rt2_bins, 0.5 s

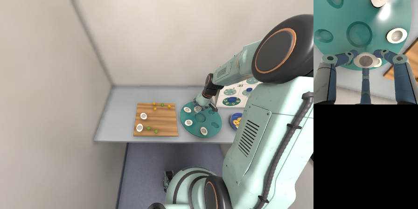R 438 -76 36, 1 1 -100, 9 100 1, 43, tips 0 -29 146, 26 15 146, -26 15 146. Base. Head 0 54. Camera 42 210 642, 58 0 -81, 0 -100 0

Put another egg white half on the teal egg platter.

0 138 42 119 128 128 128 205 128 128 128 128 128 128 128 128 128 128 128 128 128 128
